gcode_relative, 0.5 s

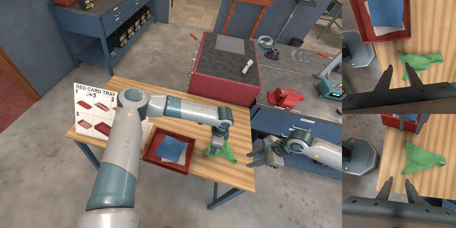R 599 -168 922, 4 25 -97, 100 4 6, 44. L 603 20 930, 6 -14 -99, 100 3 5, 45. Base. Camera 167 178 1650, 62 12 -78, 29 -95 8

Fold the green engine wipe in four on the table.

T1 G91 G1 X36.7 Y32.1 Z-63.0 A-1.7 B2.3 C0.0 S39.6
T2 G91 G1 X26.9 Y3.4 Z-74.4 A-0.2 B2.6 C-0.1 S40.2
